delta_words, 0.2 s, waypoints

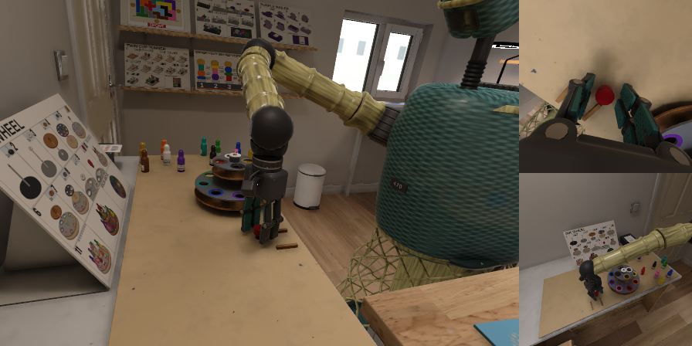R 35 363 568, 0 100 1, -71 -1 71, 46. Camera 1282, 4 38 93, 100 -9 0

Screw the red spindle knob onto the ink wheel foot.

R right 1 near 1 close 25
